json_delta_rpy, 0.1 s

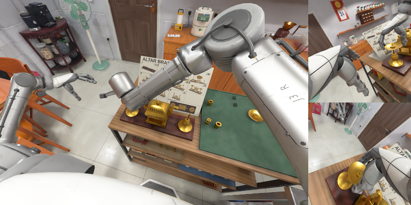R 499 295 150, 4 -4 -100, 86 50 2, 80, tips 11 2 134, 25 97 136, 7 99 136, -11 94 131. L 466 524 177, 25 -38 -89, -88 30 -38, 104, tips 9 10 133, 25 -112 135, 6 -113 135, -11 -113 131. Base. Camera 127 28 652, 60 19 -78, 30 -95 0

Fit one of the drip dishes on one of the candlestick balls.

{"right": {"position": {"x": -0.3, "y": 0.1, "z": -9.1}, "grip": 0.63}}
